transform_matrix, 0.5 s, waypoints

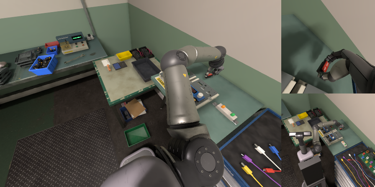R 335 -649 72, 1 0 -100, -16 -99 0, 35, tips 13 13 105, 20 61 105, 5 61 105, -9 36 48. Base. Head -26 54. Camera 117 -34 504, 53 -26 -81, -44 -90 0
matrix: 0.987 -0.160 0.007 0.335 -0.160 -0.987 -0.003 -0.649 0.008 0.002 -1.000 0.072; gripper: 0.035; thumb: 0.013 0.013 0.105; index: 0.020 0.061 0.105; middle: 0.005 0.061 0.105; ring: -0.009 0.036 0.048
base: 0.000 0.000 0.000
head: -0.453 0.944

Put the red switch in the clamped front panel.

matrix: 0.893 0.450 0.004 0.328 0.450 -0.893 0.004 -0.618 0.005 -0.002 -1.000 0.087; gripper: 0.021; thumb: 0.014 0.034 0.100; index: 0.019 0.051 0.103; middle: 0.004 0.051 0.102; ring: -0.009 0.036 0.047
